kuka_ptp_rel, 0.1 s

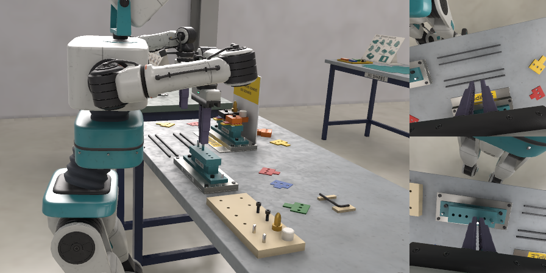R joints 101 7 -92 106 -80 86 -94, 328 42 116, 0 0 -100, -22 97 0, 7. L joints 111 91 -93 129 -79 104 -130, 301 380 152, 0 0 -100, -17 98 0, 17. Torso joints 367. Base. Camera 88 -1388 546, 16 95 -28, 99 -15 5

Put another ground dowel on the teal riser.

R: PTP_REL {A1 -0.59, A2 -0.06, A3 -0.59, A4 0.11, A5 -0.74, A6 -0.51, A7 0.11}
R: GRIP(0.0)
